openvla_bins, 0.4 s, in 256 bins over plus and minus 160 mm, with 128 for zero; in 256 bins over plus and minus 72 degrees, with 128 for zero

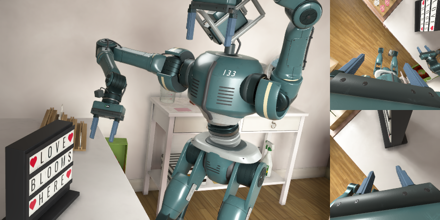R -222 94 1305, -21 95 -24, -97 -16 18, 60. L 118 -194 1011, -11 95 28, -79 -26 56, 110. Base. Camera 637, 11 -95 -28

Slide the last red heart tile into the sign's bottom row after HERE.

done
